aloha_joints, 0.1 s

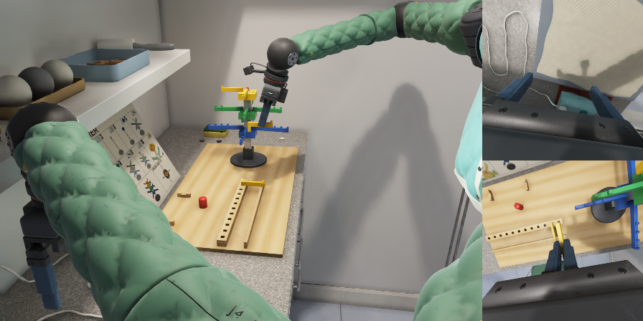R joints 63 85 -72 128 -110 73 48, 604 -465 223, 27 -1 -96, -4 -100 0, 7. L joints 70 50 -68 99 78 -98 46, 807 302 245, 0 0 -100, 0 100 0, 110. Torso joints 872. Base. Camera 488 787 642, 13 -91 -40, -99 -14 -2
[1.215, 0.870, -1.181, 1.731, 1.359, -1.711, 0.800, 1.00, 1.095, 1.476, -1.257, 2.238, -1.915, 1.273, 0.840, 0.06, 0.872, 0.000, 0.000, 0.000]

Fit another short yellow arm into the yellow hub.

[1.215, 0.870, -1.181, 1.729, 1.359, -1.711, 0.799, 1.00, 1.112, 1.559, -1.218, 2.210, -1.826, 1.271, 0.727, 0.00, 0.872, 0.000, 0.000, 0.000]
